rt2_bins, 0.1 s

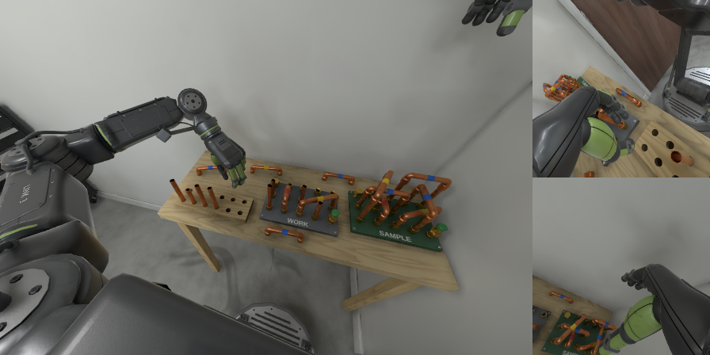R 551 -180 522, 0 0 -100, 100 -4 0, 96, tips 15 -12 123, 21 106 124, 4 106 125, -13 107 122, -28 104 102. L 402 243 161, -1 -4 -100, 33 94 -5, 30, tips 15 -24 125, 24 -70 126, 7 -70 125, -10 -41 65, -22 -39 59. Base. Camera 99 27 559, 64 22 -74, 32 -95 0

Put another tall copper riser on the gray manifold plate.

0 128 128 128 128 128 128 0 128 128 128 128 128 128 128 128 128 128 128 128 128 128 128 123 141 125 129 129 123 174 128 128 128 128 128 128 128 128 128 128 129 129 128 128 128 128 128 128
